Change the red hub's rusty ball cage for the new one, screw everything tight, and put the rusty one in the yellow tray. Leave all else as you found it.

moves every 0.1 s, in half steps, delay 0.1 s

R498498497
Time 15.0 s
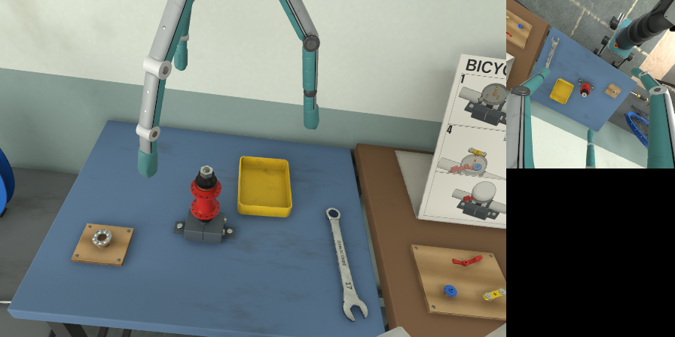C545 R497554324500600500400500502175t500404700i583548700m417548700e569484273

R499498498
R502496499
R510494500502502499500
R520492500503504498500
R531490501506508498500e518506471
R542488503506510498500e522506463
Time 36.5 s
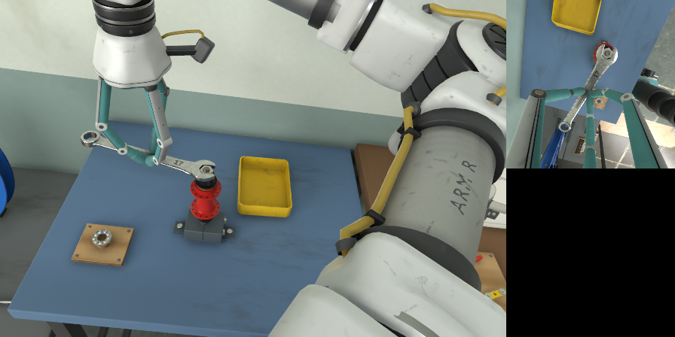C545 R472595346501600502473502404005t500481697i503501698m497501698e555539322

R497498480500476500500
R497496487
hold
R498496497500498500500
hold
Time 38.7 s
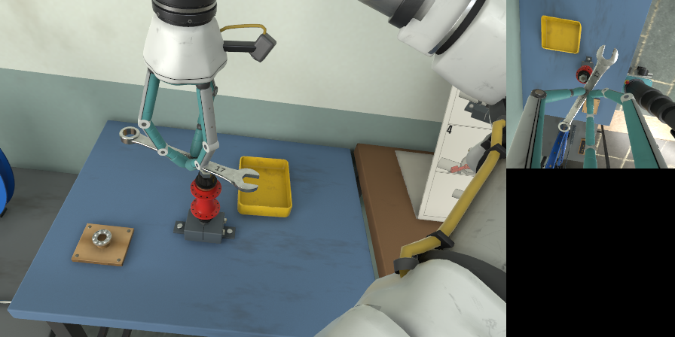C545 R490587338500600501460501409005t500481697i503501698m497501698e570534310

R628498482499560498500
R628502482499560498500e579518389
R628512482499560498500e572516384
R623528483499560498500
R615546485500560500500
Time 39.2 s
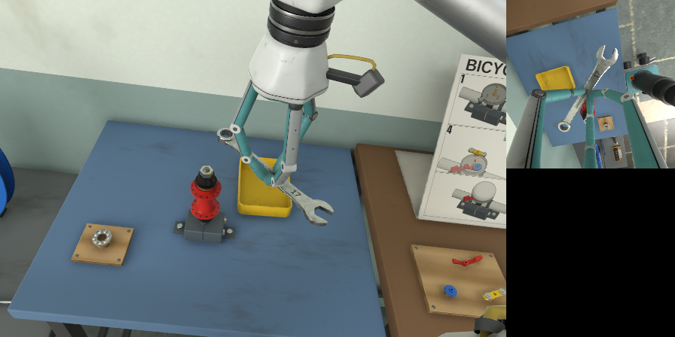C545 R518588334500600500425500434005t500481697i503501698m497501698e587537289

R603568486500560500500
R594584488500560500500
R587592488499560498500
R584596488499560498500
R580600489500552497500
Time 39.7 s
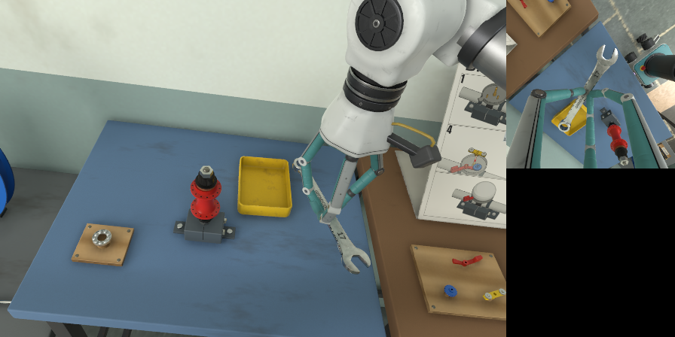C545 R537602332499600500406499467005t500481697i503501698m497501698e596544268

R571604488502544499500
R551602491502528499500
R531596494500516500500
R513578497
R503558498
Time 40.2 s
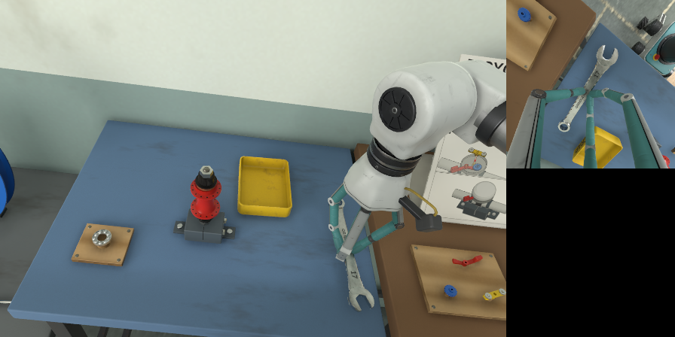C545 R551625331500600499400500496005t500481697i503501698m497501698e599548256

R498536497
R498520497
R497510500
R497502500502500499500
hold
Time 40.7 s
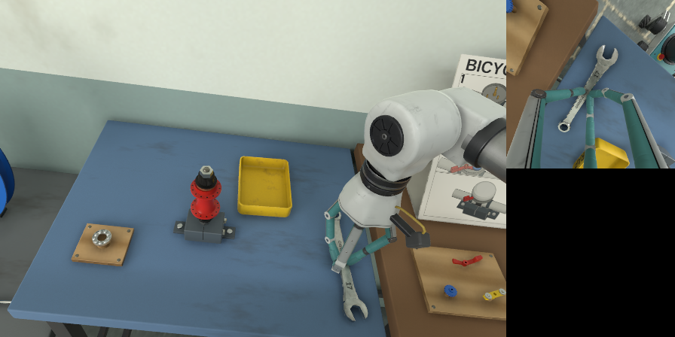C545 R551632331500600499400500496005t500481697i503501698m497501698e599549256

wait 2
R499498498t500525491i468482480m533482480
Rt500514496i487493491m514493491
Rt500501501i509506499m492506499
Rt500495503i517510501m483511501
Rt500493503
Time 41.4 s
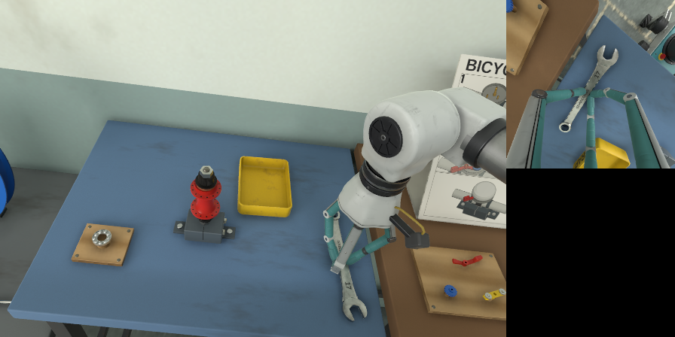C545 R551632331500600500400500496009t500483697i506504697m494504697e599549256

Rt500492503
hold
Rt500501500
R498492497
R498484497
R496468498
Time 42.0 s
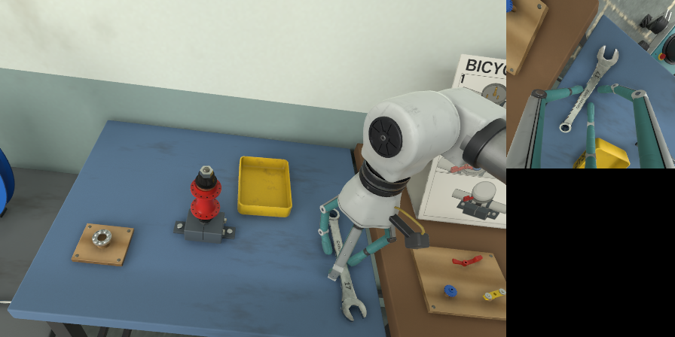C545 R551632331500600500400500496034t500476700i520511699m480512699e599549256

R494446499
R480424503500496500500
R458406507500490500500
R430400514500484500500
R408402518500480500500
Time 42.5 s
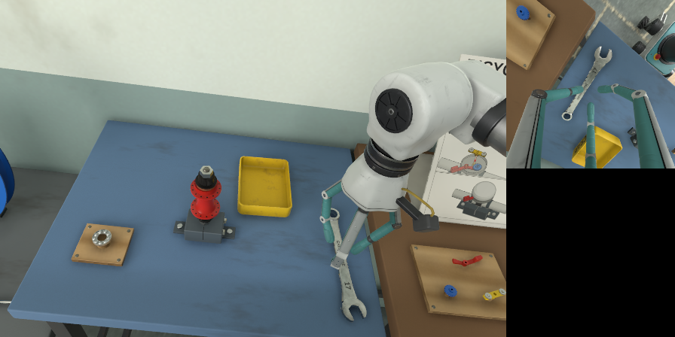C545 R549621331500600500400500494034t500476700i520511699m480512699e598548258

R395408521500478500500e475482592
R390412521500476500500e470474596
R387414521500476500500
R387416521500474500500
R383422522500474500500
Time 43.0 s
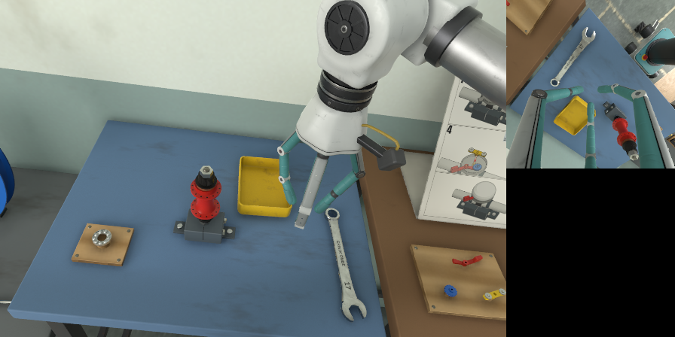C545 R529603336500600500402500479034t500476700i520511699m480512699e593544277

R379432523500476500500
R379446523500478500500
R385464521500482500500e434476591
R401480519500486500500e442480572
R423494514
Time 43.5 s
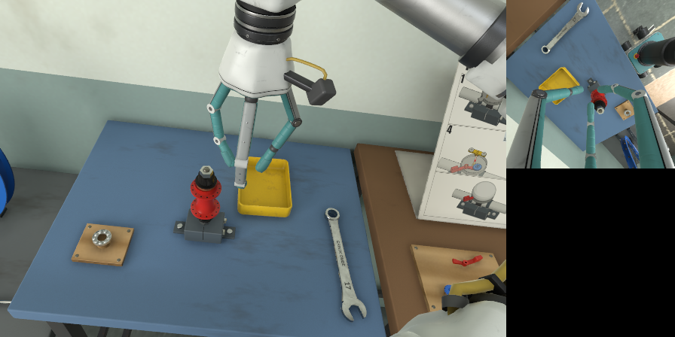C545 R505590341500600500407500463034t500476700i520511699m480512699e580538300

R448508507
R468522504501498502500
R483532501
R492534499
R496526498
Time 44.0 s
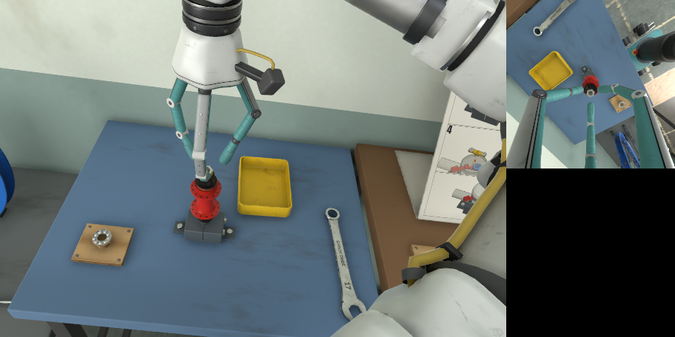C545 R494592343500600500409500459034t500476700i520511699m480512699e573537308

R499514498500500500500
R499504498
hold
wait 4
R497498500500496500500t500506499i496498500m504498500
R497498500500490500500
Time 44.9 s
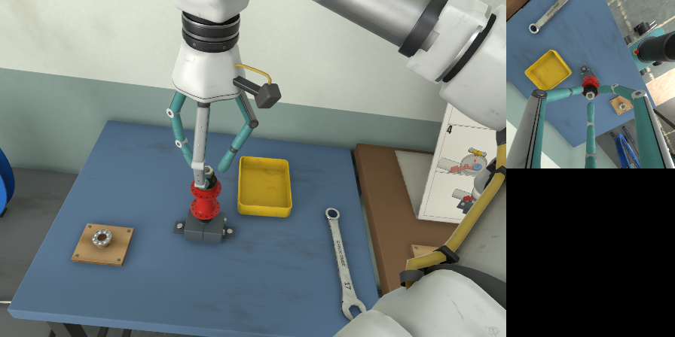C545 R494596343500600500409500459034t500476700i520511699m480512699e573539308

R497498500500484500500t500505500m504498500
R497498500500476500500t500504500i496498500m504498500
R496498498500458500500t500504500m504498500
R496496498500434500500t500505500i496498500m504497500
R498496497500404500500t500504500i496498500m504497500
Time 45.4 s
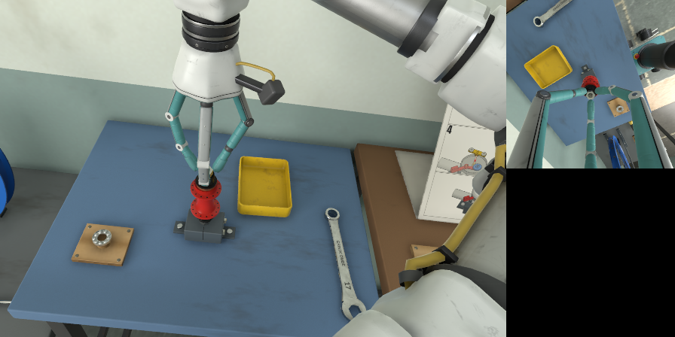C545 R494596343500600500415500447020t500485699i514508699m486509699e573539308

R499496498500380500500t500499500m504497500e503506498
R498498497500364500500i496498500m500500501
R498498497500358500500t500505499i497497499m505498499
R499498498500356500500t500510497i493494497m510496496
R499498498500356500500t500512496i491492495m513494494
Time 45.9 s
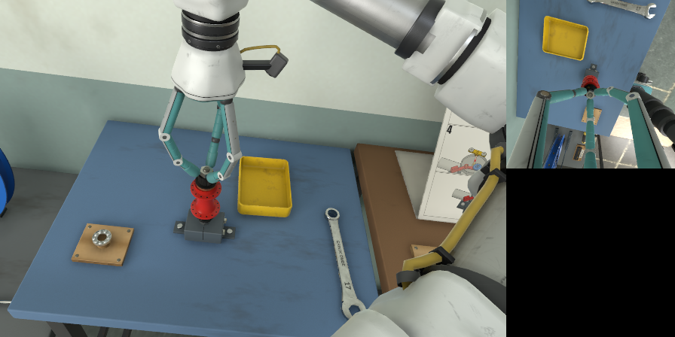C545 R493596343500600499480499402016t500485700i511508700m487506700e573540308

R498498497500356500500t500510497i492493496m511495495e505506496
R498496497501354502500i490492495m512494495
R498496497501354502500t500510497m512493495
R499496498501354502500t500511496i488491495m513492495
R499496498502356499500
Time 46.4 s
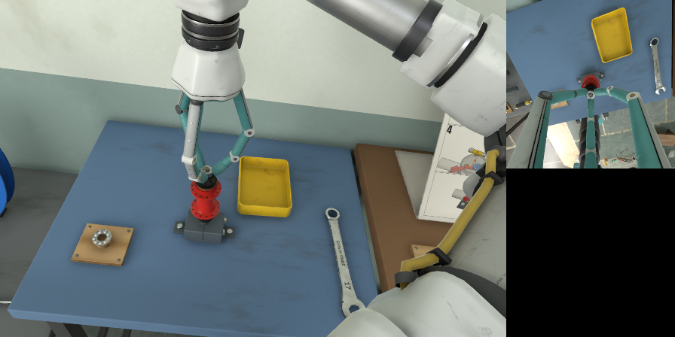C545 R493596343500600500574500432013t500487699i511507699m489507699e572542309

R499496498502356499500e503508498
R496496498500356500500t500509497i490492496m510493496
R497496500500356500500t500510497i489492495m511493495
R497496500500354500500i488491495m512492495
R498496497500354500500t500509498i490492496m511493496e505508496
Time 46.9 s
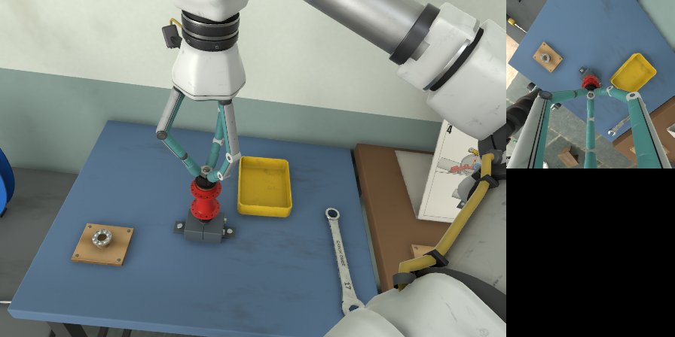C545 R494596343500600500596500528013t500487699i511507699m489506699e572544309

R498496497500354500500t500509497
R498496497500356500500t500511497i489491496m512492495
R496498498500356500500t500511496i488491495m513492494e507486492
R496498498500356500500t500509497i490492496m511493496
R496496498500354500500t500508497i492492496m510494496e507484492
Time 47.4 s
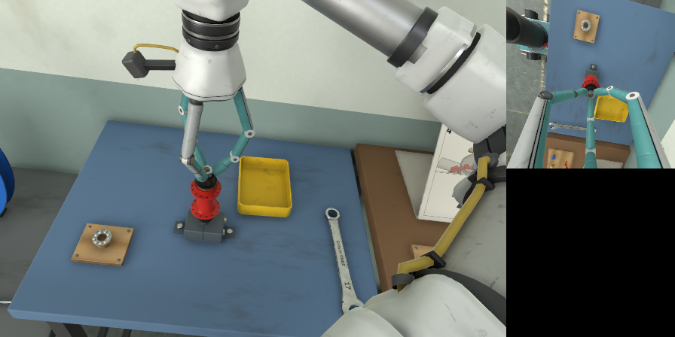C545 R494596343500600500526500597013t500487699i511507699m489506699e572545309

R498498497500358500500
R498496497500376500500t500509497i490491495m511493495
R498496497500402500500t500510497i489491495m513492495
R498496497500440500500t500511497i488491495m513491494
R498496497500470500500
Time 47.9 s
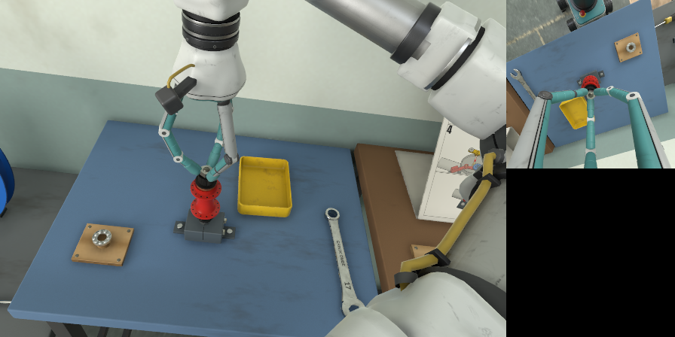C545 R494595344500600500438500578013t500487699i511507699m489506699e572543309

hold
Ri489490495
hold
hold
R498498497500506500500t500505498i494495497m507496497
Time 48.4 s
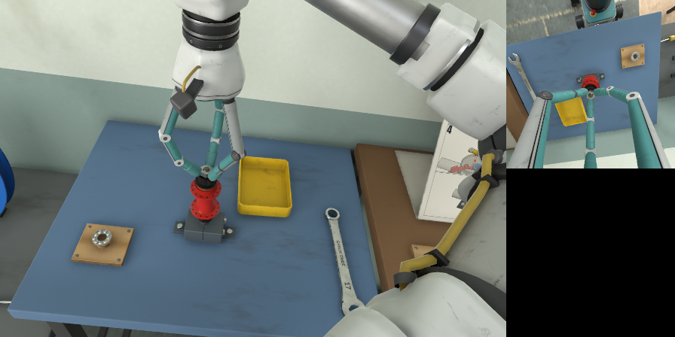C545 R494595344500600500428500569013t500487699i511507699m489506699e572544309

R498498497500516500500t500499500i499500500m500500501
R498498497500538500500i501501500m499500500
R498498497500562500500t500498500i502501500m499500500
R499498498500596500500t500498500i502501500m499500499e505492494
R497498500500624500500t500497500i503501500m498501499
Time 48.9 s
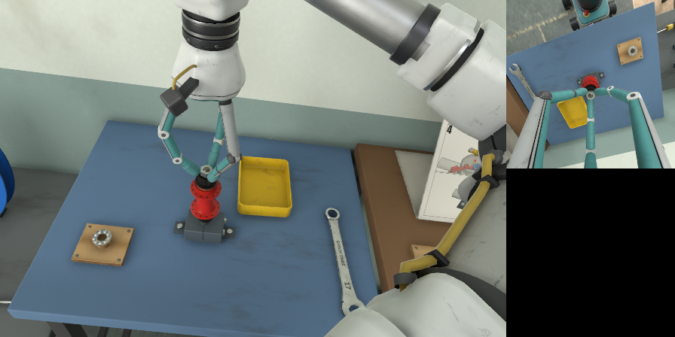C545 R493595343500600500441500581017t500486699i512508699m487507700e572544309

R497496500500642500500t500497500i503501500m496502500
R499496498500650500500i502501500m497501500
R499498498499652498500t500498500m498501500e504490495
R498498497499652498500i501500500
R498498497500652500500
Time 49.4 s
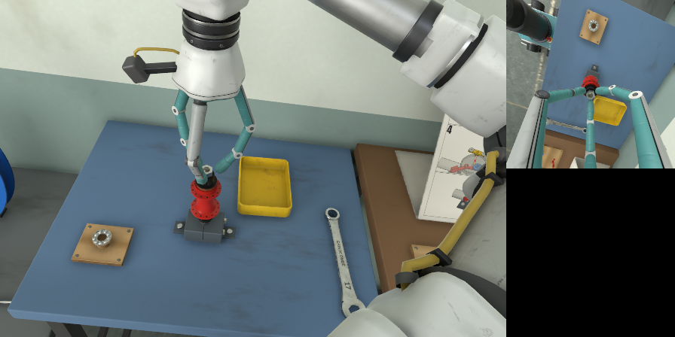C545 R494595344500600500532500595024t500482699i515509699m483509699e572542309

R498498497502652499500i501500500
R499498498502652499500
R499496498500652500500e505492494
R496496498500652500500
R498498497500654500500
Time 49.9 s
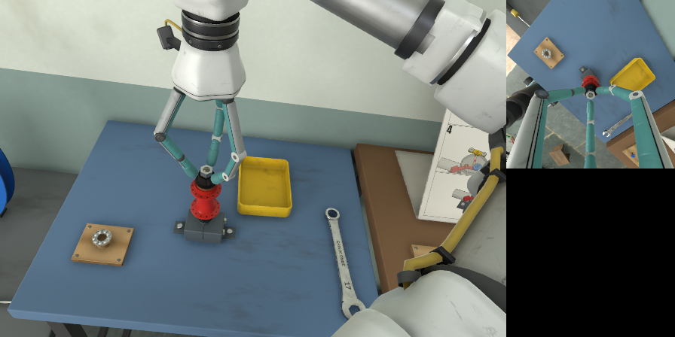C545 R494595343500600500599500516025t500481699i516509699m483509699e572540308

R499498498500654500500e507492492
R499498498500652500500
R499496498502652499500
R498498497500652500500e502486493
R496498498499652498500
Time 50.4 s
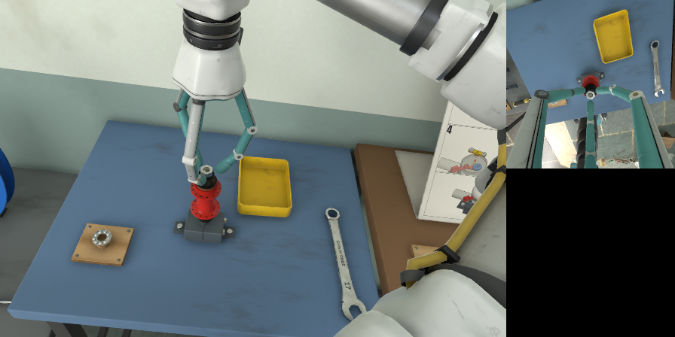C545 R494595343500600500561500420025t500481699i516509699m483509699e573538307

R496498498500652500500
R498498497500652500500
R499498498500652500500
R499498498500652500500e505492494
R496498498500652500500
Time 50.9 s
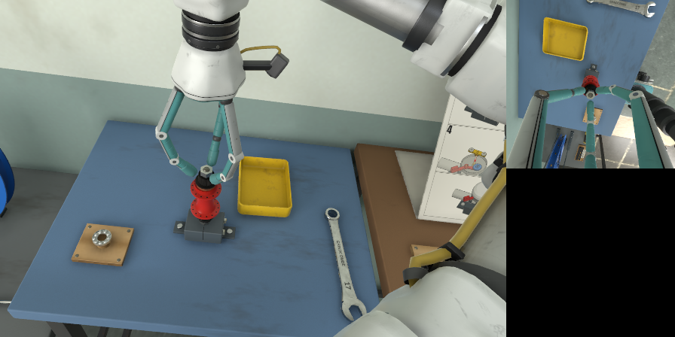C545 R494595343500600500458500409025t500481699i516509699m483509699e573536307

R496498498500652500500
R498496497499648498500
R499496498499628498500e502490496
R499498498500600500500
R499498498500562500500
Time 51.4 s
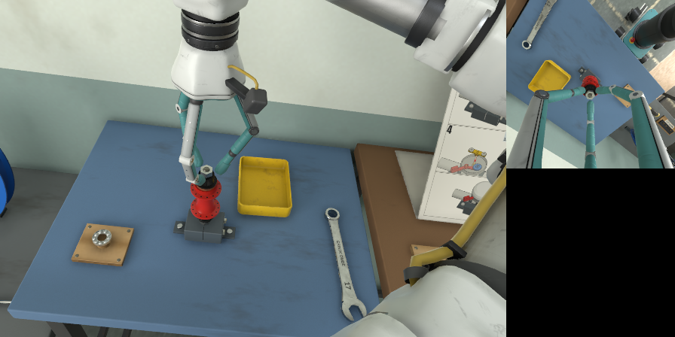C545 R493595343500600500400500491025t500481699i516509699m483509699e573534307

hold
hold
hold
hold
R496498498500494500500t500502500i498499500m502499500
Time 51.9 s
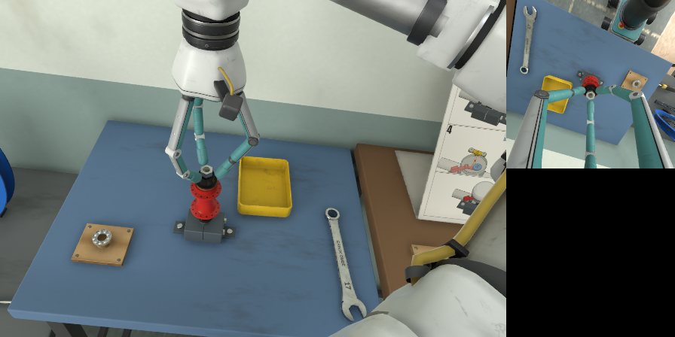C545 R494595343500600500402500518025t500481699i516509699m483509699e573533306

R496498498500486500500t500505500i496498500m504498500
R496498498500464500500
R499498498500438500500t500505500i496498500m504498500
R499498498500402500500t500501500i496498500m504498500
R499498498500376500500i497498500e502506499
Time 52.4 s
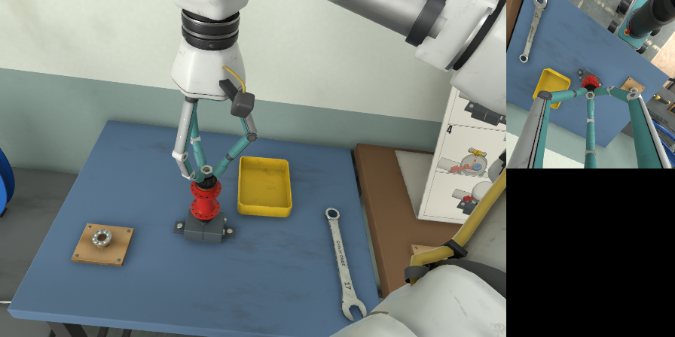C545 R493595343500600499400500501017t500485700i512507699m487507699e573533307

R496498498502358499500t500502499i499498499m502499499
R498496497502352499500t500507497i495495497m507498497
R498496497500348500500t500511496i489492495m512495495
R499496498500348500500t500512496i487491495m513494495
R498496497500348500500m513494495e503510498
